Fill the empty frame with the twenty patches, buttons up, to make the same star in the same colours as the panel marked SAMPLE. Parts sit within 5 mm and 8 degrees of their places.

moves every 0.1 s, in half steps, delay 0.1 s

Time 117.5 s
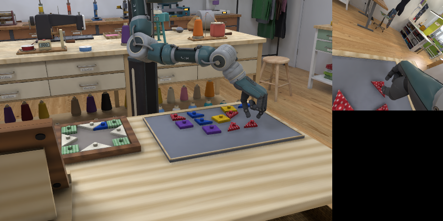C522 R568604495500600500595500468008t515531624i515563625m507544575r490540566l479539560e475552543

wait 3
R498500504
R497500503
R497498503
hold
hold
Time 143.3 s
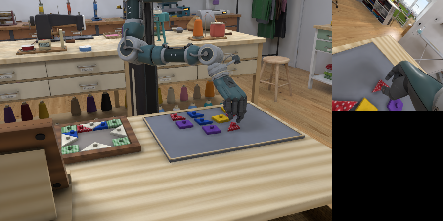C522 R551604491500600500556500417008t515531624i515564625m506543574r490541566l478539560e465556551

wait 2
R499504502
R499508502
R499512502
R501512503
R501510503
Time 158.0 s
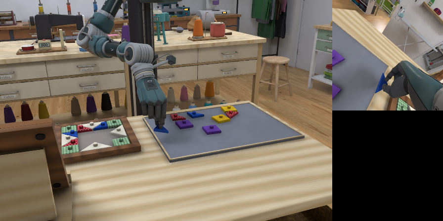C522 R485599468501600500532500405001t515536624i516558625m506545563r490542556l478541551e426546556

R375500472500558500500
R370502483499560502500
R371504491499558502500
R379506497500552500500
R394508504500544500500
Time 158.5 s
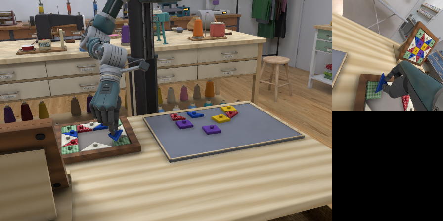C522 R451600461500600500479500402001t515536624i516558625m506545563r489543556l478542551e426548562

R418510508501534503500
R444510508501524503500
R469508506500514500500
R486506503
R497504503499502502500
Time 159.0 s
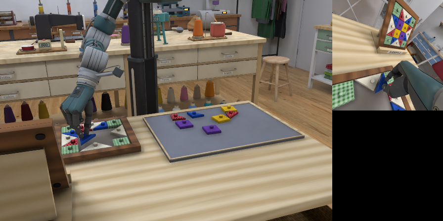C522 R432602461501600500452500412001t515536624i516558625m506545563r489543556l478542551e427549565

R502502501
hold
hold
hold
hold
R500504504
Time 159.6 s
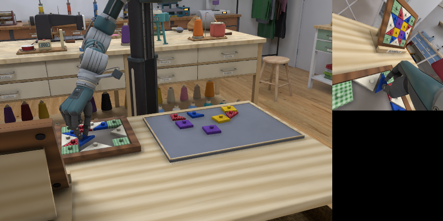C522 R431603461500600500452500413001t515536624i516558625m506545563r489543556l478542551e427549565

R501508507
R501512507500502500500
R501514503
R501512498
R501508492
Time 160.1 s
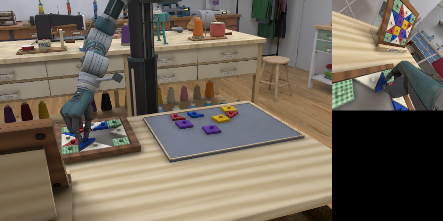C522 R431606462500600500451500413001t515536624i516558625m506545563r489543556l478542551e428550565

R500504489
R500504489
R501504494
R501506498
hold
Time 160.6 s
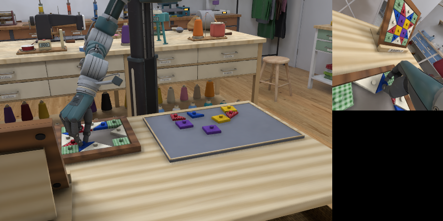C522 R431607460500600500451500413001t515535624i516558625m506545563r489543556l478542551e429550563

hold
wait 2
Rt501507498i501494498
R502500501t500501500i500499500
R502498501t500499500i500501500
Rt500499500i500502500
